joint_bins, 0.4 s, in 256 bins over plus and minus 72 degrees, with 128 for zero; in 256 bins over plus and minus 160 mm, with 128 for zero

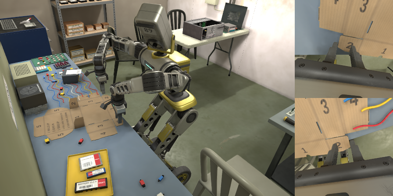R joints 99 67 -105 129 -89 77 -115, 339 -225 45, 1 10 -99, -7 -99 -10, 33. L joints 120 30 -128 122 -76 53 -105, 352 95 44, 0 -10 -99, -6 -99 10, 34. Torso joints 270. Base. Camera 654 1000 815, -39 -73 -56, -89 46 1

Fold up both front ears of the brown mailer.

125 128 126 127 124 125 128 76 125 127 126 128 124 125 130 78 128 128 128 128
